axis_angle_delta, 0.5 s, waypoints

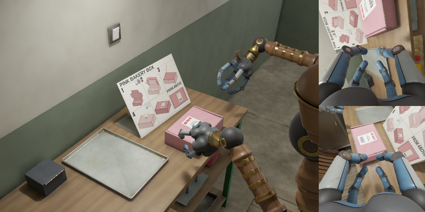R 746 -303 1038, 8 78 -62, 66 -51 -55, 44, tips 0 -32 178, 32 0 179, 0 32 179, -32 0 179. L 597 106 1014, 79 -13 -60, -53 -63 -57, 44, tips 0 31 179, 31 0 179, 0 -32 179, -32 0 179. Base. Camera -127 918 1936, 61 -55 -57, -66 -75 0

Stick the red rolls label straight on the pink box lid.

right position: 0.1 -0.4 0.1; rotation: 0.69 0.17 -0.70 0.8; gripper: 4.4; thumb: 0.0 0.0 0.0; index: 0.0 0.0 0.0; middle: 0.0 0.0 0.0; ring: 0.0 0.0 0.0
left position: 0.0 0.0 0.0; gripper: 4.3; index: 0.0 0.0 0.0; middle: 0.0 0.1 0.0; ring: 0.1 0.0 0.0
base: 0.0 0.0 0.0
